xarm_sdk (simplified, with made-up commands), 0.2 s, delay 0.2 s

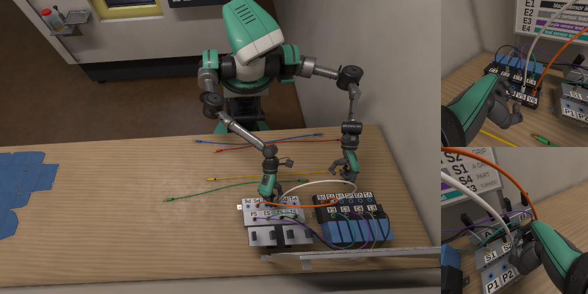R 789 55 110, 50 50 -71, 70 -71 0, 0, tips 18 37 107, 20 53 108, 7 46 63, -10 43 55, -22 42 51. L 701 313 117, 38 -52 -76, -81 -59 0, 11, tips 17 -28 106, 17 -66 108, 6 -43 74, -10 -40 66, -21 -39 59. Base. Camera 962 -152 1003, -45 -2 -89, 4 100 -5
right.set_servo_cartesian([788.8, 55.4, 110.0, -179.8, -44.9, 44.3])
right.set_gripper_position(0)
right.move_thumb(17.5, 37.2, 107.2)
right.move_index(19.7, 53.3, 108.4)
right.move_middle(6.6, 45.6, 62.6)
right.move_ring(-9.9, 43.1, 55.4)
right.move_little(-21.9, 42.0, 50.6)
left.set_servo_cartesian([701.0, 312.8, 117.1, -179.9, -40.2, -54.0])
left.set_gripper_position(100)
left.move_thumb(17.2, -28.3, 106.1)
left.move_index(17.4, -66.1, 107.6)
left.move_middle(6.5, -43.1, 74.0)
left.move_ring(-9.7, -39.9, 66.0)
left.move_little(-21.2, -38.9, 59.4)
base.move(0.0, 0.0, 0.0)

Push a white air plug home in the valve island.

right.set_servo_cartesian([786.1, 62.4, 95.1, -179.8, -44.9, 44.3])
right.set_gripper_position(2)
right.move_thumb(18.7, 49.2, 100.2)
right.move_index(21.0, 42.3, 101.4)
right.move_middle(6.6, 45.2, 61.8)
right.move_ring(-10.0, 43.0, 55.1)
right.move_little(-21.6, 42.1, 50.3)
left.set_servo_cartesian([701.0, 312.8, 116.9, -179.9, -40.2, -54.0])
left.move_thumb(17.2, -27.9, 106.3)
left.move_index(17.9, -65.9, 107.5)
left.move_middle(6.5, -43.2, 74.2)
left.move_ring(-9.7, -39.9, 66.1)
left.move_little(-20.7, -39.0, 59.1)
